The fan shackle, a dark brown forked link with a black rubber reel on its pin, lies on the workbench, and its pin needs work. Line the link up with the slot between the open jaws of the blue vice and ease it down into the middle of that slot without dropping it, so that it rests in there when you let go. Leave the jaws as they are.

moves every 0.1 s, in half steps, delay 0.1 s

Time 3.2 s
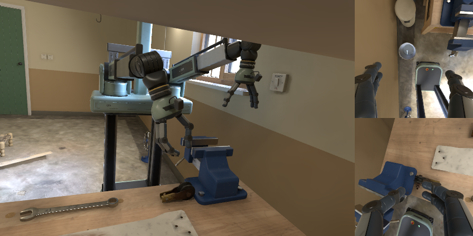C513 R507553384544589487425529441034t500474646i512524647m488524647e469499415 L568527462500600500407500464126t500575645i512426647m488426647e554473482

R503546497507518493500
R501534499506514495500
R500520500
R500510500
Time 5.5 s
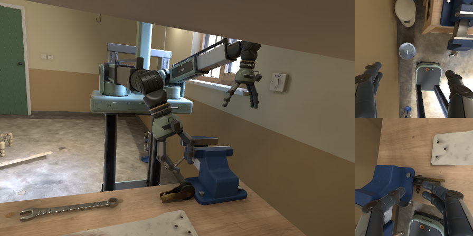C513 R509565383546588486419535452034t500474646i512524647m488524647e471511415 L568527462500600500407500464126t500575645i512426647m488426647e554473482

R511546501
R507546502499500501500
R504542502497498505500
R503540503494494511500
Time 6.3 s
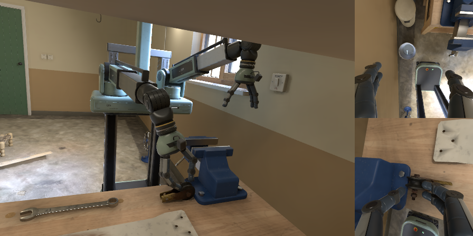C513 R511577384539591484419525447034t500474646i512524647m488524647e475520416 L568527462500600500407500464126t500575645i512426647m488426647e554473482

R500516503491492514500m500501500
R500512503494494511500
R500510503495494507500
hold
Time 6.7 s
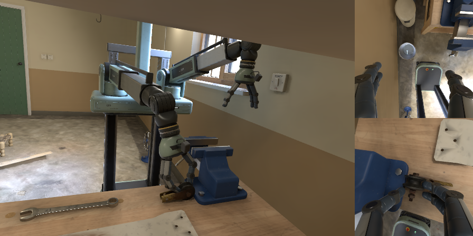C513 R511580384533593481420516442034t500474646i512525647m488525647e479521418 L568527462500600500407500464126t500575645i512426647m488426647e554473482

R499504501m500501500
hold
hold
Ri500501500
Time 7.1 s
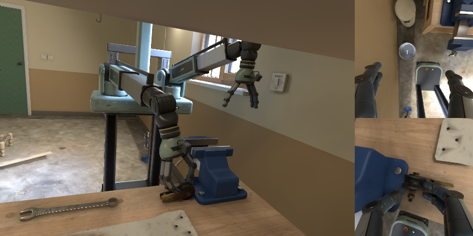C513 R511581384532593481421515441035t500474646i512525647m488525647e479522418 L568527462500600500407500464126t500575645i512426647m488426647e554473482

hold
R500498500
hold
Rt500505500i500495500m500495500
hold
Rt500505500i500500499m500495500
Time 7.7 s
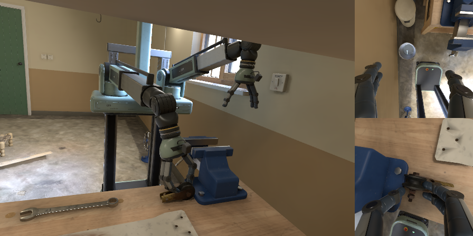C513 R511581384532593481421515441033t500475646i512525647m488525647e479522418 L568527462500600500407500464126t500575645i512426647m488426647e554473482

Rt500505500i500502500m500495500
Rt500505500i500502500m500495500
Rt500505500m500495500
Rt500503500m500495500
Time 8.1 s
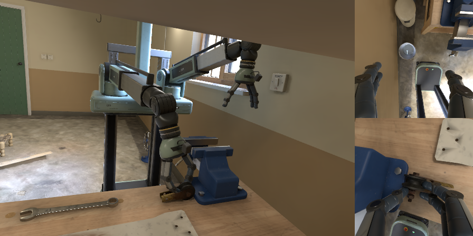C513 R511581384532593481421515441023t500481646i512525647m488518647e479522418 L568527462500600500407500464126t500575645i512426647m488426647e554473482

Rt500500499m500495500
Rt500499500m500495500
Rm500495500
Rm500495500
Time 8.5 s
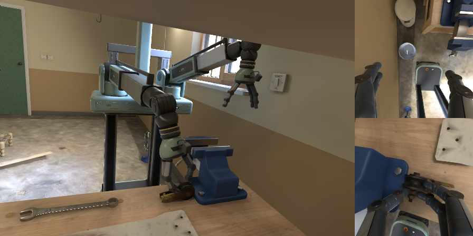C513 R511581384532593481421515441020t500482646i512525647m488512647e479522418 L568527462500600500407500464126t500575645i512426647m488426647e554473482

Rm500495500
Rm500495500
Rt500507498i500495499m500496498
Rt500513495i500491497m500493496
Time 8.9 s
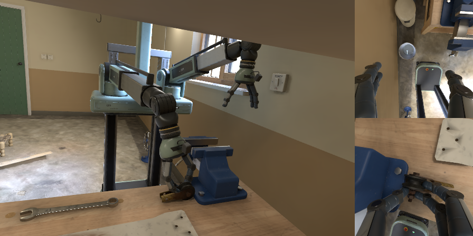C513 R511581384532593481421515441018t500481646i512525647m488508647e479522418 L568527462500600500407500465126t500575645i512426647m488426647e554473482

Rt500511496i500492498m500494497
Rt500511496i500492498m500492496
Rt500511496
Ri500491498m500491496
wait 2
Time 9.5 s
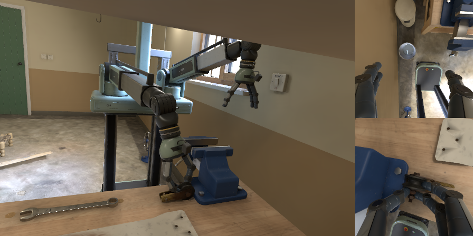C513 R511581384532593481421515441014t500484645i512523646m488507646e479522418 L568527462500600500407500464126t500575645i512426647m488426647e554473482

R494486500
R489474497
R483456493
R479444492 L499498501
R476426492501500501500t500512495i500491497m500490496
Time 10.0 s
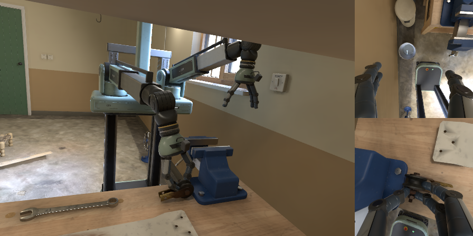C513 R510578384532593481421515441014t500484645i512523646m488507646e478520418 L568527462500600500407500465126t500575645i512426647m488426647e554473482

R476412492t500514494i500489497m500489495
R482394495504498502500t500515493i500488496m500488494
R491380502506496500500t500516493i500487496m500487494
R508372515
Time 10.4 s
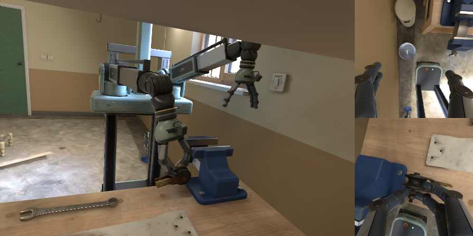C513 R506566382532593481421515441013t500485645i512523646m488507646e476509416 L568527462500600500407500464126t500575645i512426647m488426647e554473482

R522372531506496497500
R544388555507494499500
R560408573513492499500
R572438589515492502500
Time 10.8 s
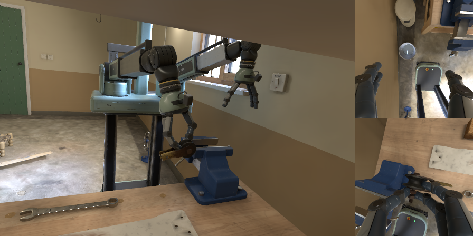C513 R509546386533593485422518440013t500485645i512523646m488507646e477492417 L568527462500600500407500464126t500575645i512426647m488426647e554473482

R577462595517492504500
R571484594514494504500
R566496589510494502500
R557508581508496500500
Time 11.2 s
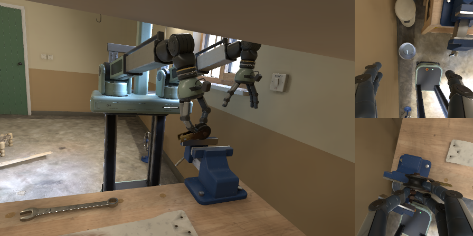C513 R520539401531595494424521438013t500485645i512523646m488507646e488485425 L568527462500600500407500465126t500575645i512426647m488426647e554473482

R549514572
R539520559504498499500
R531520550503498500500
R522520537
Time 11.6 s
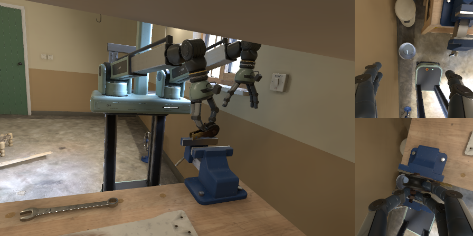C513 R529541413531595498425523438013t500485645i512523646m488507646e495487434 L568527462500600500407500465126t500575645i512426647m488426647e554473482

R515518529
hold
hold
hold
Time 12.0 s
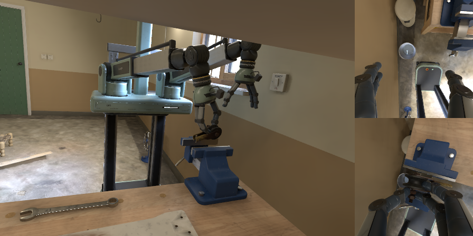C513 R532544418531595499426524437013t500485645i512523646m488507646e497490438 L568527462500600500407500464126t500575645i512426647m488426647e554473482

hold
R500504503499498501500
R500512503497498505500
R500524503497498508500
R500532503497498508500
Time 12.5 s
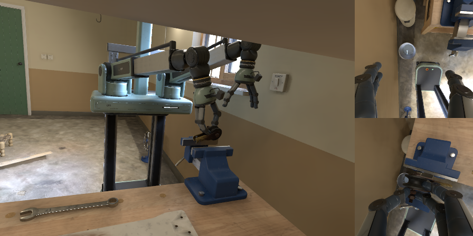C513 R532546418530596499426522437013t500485645i512523646m488507646e499491439 L568527462500600500407500464126t500575645i512426647m488426647e554473482

R500540503497498505500
R499544501
R499546501
R500544500
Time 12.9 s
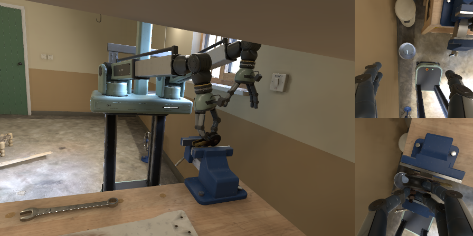C513 R532551419527596498426519436013t500485645i512523646m488507646e500495439 L568527462500600500407500465126t500575645i512426647m488426647e554473482

R500540500
R499536499
R500530497
R499526496
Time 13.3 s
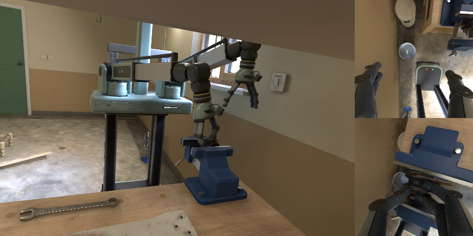C513 R532558418527596497426519435013t500485645i512523646m488507646e500501439 L568527462500600500407500464126t500575645i512426647m488426647e554473482

R500522494t500514494
R499518496
R500512497
R500508497
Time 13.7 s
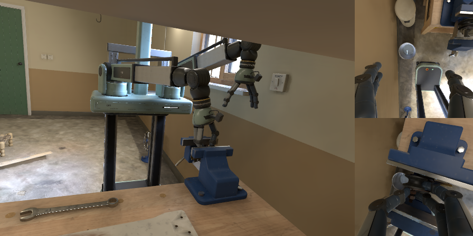C513 R532563418527596497426519436013t500485645i512523646m488507646e500505439 L568527462500600500407500464126t500575645i512426647m488426647e554473482

R499506501
R498508504
R495510507
R498512507
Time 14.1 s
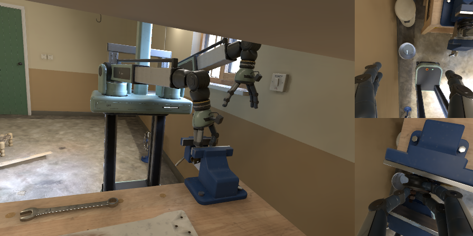C513 R532564418527596497426519436013t500485645i512522646m488507646e500506439 L568527462500600500407500464126t500575645i512426647m488426647e554473482

hold
R500506503
hold
hold
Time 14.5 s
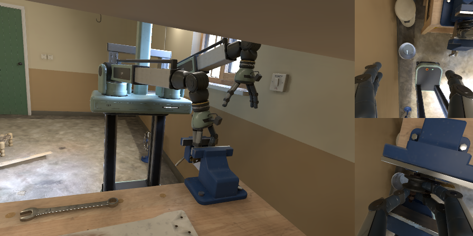C513 R532565418527596497426518436013t500485645i512522646m488507646e500507439 L568527463500600500407500465126t500575645i512426647m488426647e554473482

R500498500500500500500
hold
hold
hold
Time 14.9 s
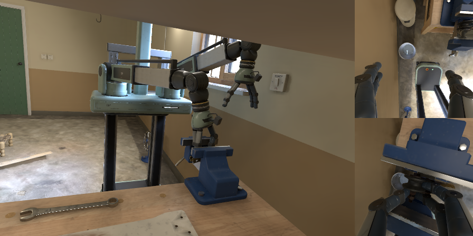C513 R532565418527596496426518436013t500485645i512522646m488507646e500507440 L568527463500600500407500464126t500575645i512426647m488426647e554473482

R500498500500500500500
hold
hold
Rm500486493
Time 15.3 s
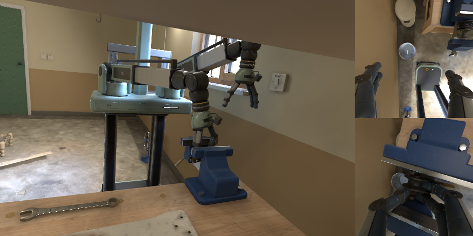C513 R532565418527596496426518436013t500485645i512522646m488507646e500507440 L568527462500600500407500464126t500575645i512426647m488426647e554473482

hold
Rt500507498i500494499m500493497
Rt500501500i500499500m500500501
Rt500498500i500502500m500502500
